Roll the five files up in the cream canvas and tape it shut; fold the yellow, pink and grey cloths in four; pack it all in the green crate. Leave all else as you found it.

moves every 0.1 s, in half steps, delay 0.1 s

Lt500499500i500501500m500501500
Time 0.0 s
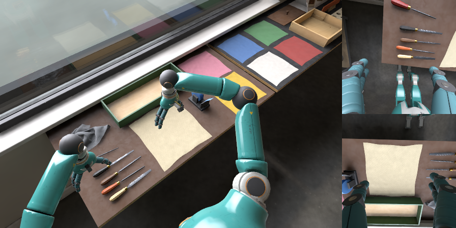C553 R496717411500600500426500433126t500425646i512574647m488574647e568672396 L419718341499600500573501568126t500575645i512426647m488426647e408673268

L502502499500498500500t500497501i500502501m500502501
L502506499500494500500t500494503i500505502m500505502
L504512501500488500500t500498501i500502501m500502501
L506518500500482500500t500494502i500505502m500505502
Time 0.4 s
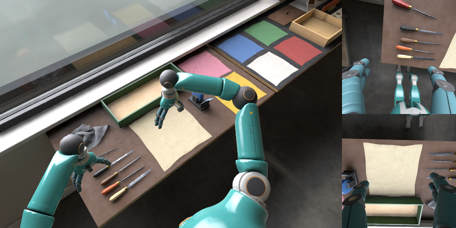C553 R496717411500600500426500433126t500425646i512574647m488574647e568672396 L419719341499600500571501570125t500571647i512429648m488429648e408673268

L509522501500480500500t500499498i500502499m500502499
L509522501500478500500
L508522499500478500500t500500498i500500498m500500498
L508522499500478500500t500497499i500502499m500502499
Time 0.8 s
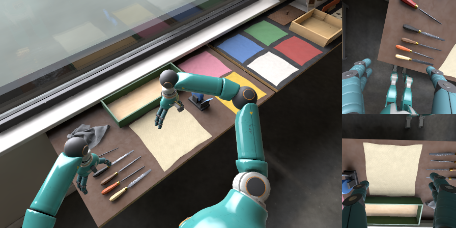C553 R496717411500600500426500433126t500425646i512574647m488574647e568672396 L421724341499600500559501581120t500569646i512432647m488432647e408674268

L509522501499478498500i500503499m500503499
L511524501499478498500t500496500i500504500m500504500
L509524501500476500500t500497500i500504500m500504500
L508522499500476500500t500497500i500505500m500505500
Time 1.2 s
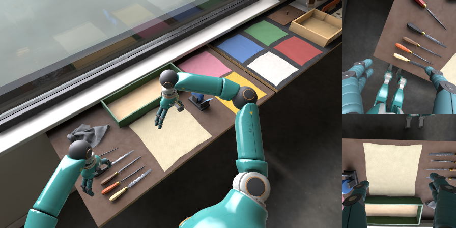C553 R496717411500600500426500433126t500425646i512574647m488574647e568672396 L423729342500600500544501590112t500565646i512436647m488436647e407676268

L508522499500478500500t500498500i500505500m500505500
L508522499500478500500t500497500i500505500m500505500
L509522501500478500500i500505500m500505500
L509524501500478500500t500496500i500505500m500505500
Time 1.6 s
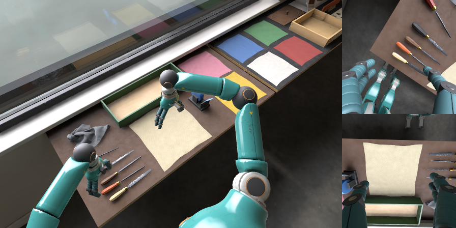C553 R496717411500600500426500433126t500425646i512574647m488574647e568672396 L425734341499600500528501596102t500561646i512442647m488442647e407677268

L511524501500478500500t500494500i500505500m500505500
L508522499500476500500t500496500i500505500m500505500
L508522499500476500500t500492500i500505500m500505500
L508522499500478500500t500497500i500505500m500505500e501500504
